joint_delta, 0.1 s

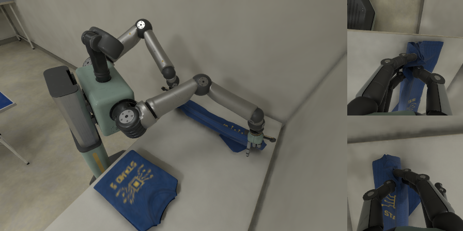R joints 110 2 119 71 52 10 -13, 682 -552 109, 37 -17 -91, -85 -45 -26, 3, tips 0 -22 144, 23 -14 139, 0 -1 145, -23 78 145. L joints 125 -2 -118 109 -62 13 38, 478 -20 103, 24 10 -97, 90 35 26, 0, tips 0 14 142, 23 14 139, 0 -3 148, -23 9 142. Torso joints 625. Base. Camera -84 -709 942, 43 53 -74, 82 -56 7

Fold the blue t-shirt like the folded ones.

R494502507502487523497497t500528486i500493495m500478487r500500500 L488488503514500482526500t500480490i500501500m500520490r500507496 B500500500
